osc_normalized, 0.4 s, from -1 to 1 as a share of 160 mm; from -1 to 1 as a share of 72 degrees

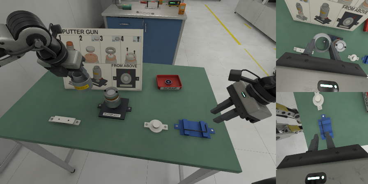R 289 -321 137, 15 39 -91, 94 -34 1, 24. L 519 123 200, 40 -13 -91, -30 -95 0, 47. Base. Head -12 47. Camera 117 -16 498, 67 -14 -73, -21 -98 0

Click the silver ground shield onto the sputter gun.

[-0.006, -0.022, 0.079, 0.000, 0.000, 0.000, 0.56, -0.155, -0.523, -0.009, 0.001, -0.003, -0.082, 0.33, 0.000, 0.000, 0.000, 0.000, 0.000]
